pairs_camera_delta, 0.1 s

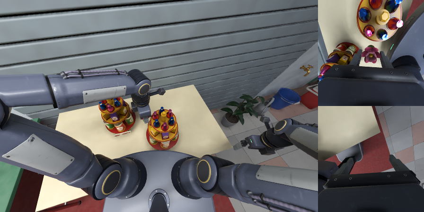R 439 208 551, 0 56 83, 100 6 -4, 110. L -70 48 555, 0 56 83, 30 79 -53, 53. Base. Head 0 56. Camera 795, 0 -56 -83

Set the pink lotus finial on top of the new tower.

R: position x=+0 y=+0 z=+0 | L: position x=+26 y=-30 z=-32 rotation rx=+0.0 ry=+2.5 rz=+3.8 grip=-3 | base forward=+0 left=+0 turn_left=+0.0 | head pan=-0.1 tilt=+0.0
